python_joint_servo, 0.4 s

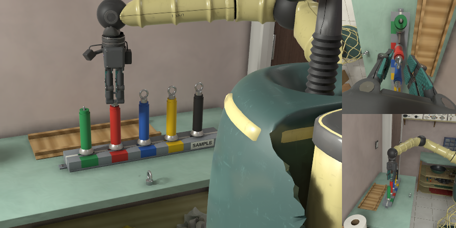R joints 110 14 77 84 110 84 -9, 774 117 205, 0 0 -100, 97 -24 0, 38. Torso joints 553. Base. Camera -543 507 709, 85 -37 -38, -39 -92 2
arm.servo_j([1.923, 0.241, 1.342, 1.466, 1.928, 1.470, -0.158])
arm.gripper.move(0.038)
torso.move(0.553)
base.move(0.000, 0.000, 0.000)

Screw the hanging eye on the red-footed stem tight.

arm.servo_j([1.869, 0.250, 1.417, 1.464, 1.868, 1.526, -0.980])
